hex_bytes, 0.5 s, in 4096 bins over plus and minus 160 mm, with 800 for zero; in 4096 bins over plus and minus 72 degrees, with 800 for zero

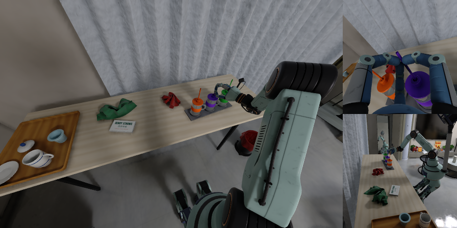R 292 455 617, -67 4 74, 41 85 32, 3, tips 0 -8 133, 12 7 133, -7 4 134. Base. Head -18 50. Camera 1451, 0 77 64, 100 0 0

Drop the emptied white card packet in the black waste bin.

8008037DA8008008002CB80059886F9EA91F8755D593F86A800800800800800
